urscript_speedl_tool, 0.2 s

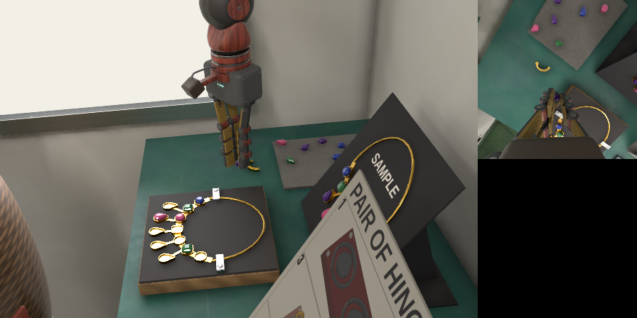R -30 488 742, 1 100 0, 68 0 -73, 12. Camera 567, -3 55 83, 100 6 0

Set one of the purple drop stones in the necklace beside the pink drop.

speedl(in_tool([-0.249, -0.040, -0.003, 0.02, 0.01, 1.42]), a=5)
rq_move(236)
